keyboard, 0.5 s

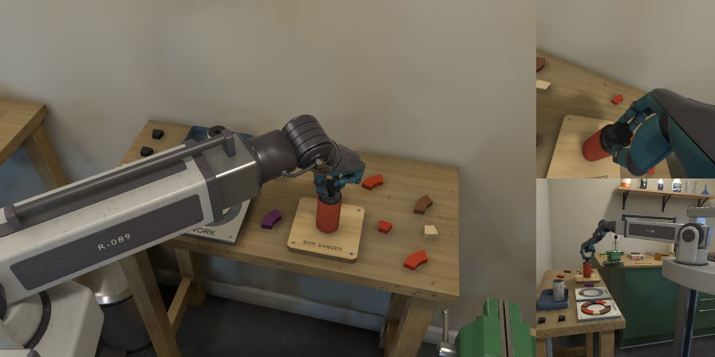R 111 735 694, -1 100 0, 68 1 73, 29, tips 14 25 121, 24 70 123, 5 68 121, -8 30 74, -17 31 66. Base. Camera 883, -2 71 70, 100 2 0

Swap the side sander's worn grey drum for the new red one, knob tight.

> a1 e62 x13 thumb -4 -26 13 index 2 14 4 middle -1 10 4 ring 0 0 -2 little 0 -1 -3
